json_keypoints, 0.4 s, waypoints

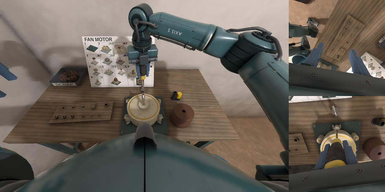R 483 8 201, 1 -1 -100, 17 -99 1, 29. L 311 390 298, 1 0 -100, 94 34 1, 62. Base. Head 0 50. Camera 106 0 493, 64 0 -77, 0 -100 0
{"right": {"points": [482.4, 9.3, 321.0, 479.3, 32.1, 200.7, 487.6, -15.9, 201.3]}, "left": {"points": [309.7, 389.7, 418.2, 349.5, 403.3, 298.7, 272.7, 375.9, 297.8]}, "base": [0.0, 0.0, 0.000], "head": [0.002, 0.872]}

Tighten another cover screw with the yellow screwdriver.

{"right": {"points": [485.2, 7.4, 307.9, 483.4, 17.2, 187.9, 486.9, -2.9, 187.9]}}
